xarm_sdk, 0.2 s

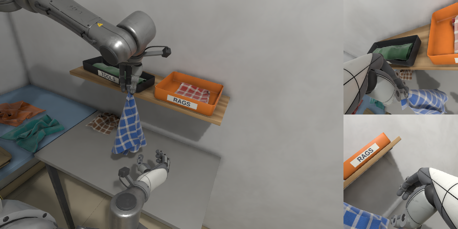R 496 -159 236, 74 62 -26, 65 -76 0, 44, tips 14 21 134, 25 81 135, 7 81 135, -12 81 131. L 573 -33 427, -8 1 -100, -76 -65 5, 0, tips 17 -43 134, 24 -51 135, 7 -54 135, -12 -52 131. Base. Camera 62 -352 752, 78 25 -57, 38 -91 13
right.set_servo_cartesian([496.4, -158.9, 235.6, 179.4, -74.7, 40.9])
right.set_gripper_position(360)
right.move_thumb(13.7, 20.8, 134.1)
right.move_index(24.5, 81.0, 135.1)
right.move_middle(6.6, 80.9, 135.1)
right.move_ring(-11.5, 81.3, 130.9)
left.set_servo_cartesian([572.5, -32.8, 427.4, 176.9, 3.2, -49.3])
left.set_gripper_position(0)
left.move_thumb(17.3, -43.0, 134.3)
left.move_index(23.9, -51.1, 134.7)
left.move_middle(7.1, -54.1, 135.3)
left.move_ring(-11.6, -51.8, 131.5)
base.move(0.0, 0.0, 0.0)

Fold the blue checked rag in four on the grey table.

right.set_servo_cartesian([496.4, -159.1, 235.6, 179.4, -74.7, 40.8])
right.set_gripper_position(362)
right.move_thumb(13.3, 20.6, 134.1)
left.set_servo_cartesian([574.9, -36.0, 430.5, 176.8, 2.8, -53.3])
left.set_gripper_position(5)
left.move_thumb(19.3, -64.0, 125.2)
left.move_index(21.3, -39.5, 129.9)
left.move_middle(6.3, -47.7, 132.0)
left.move_ring(-11.6, -52.3, 131.4)
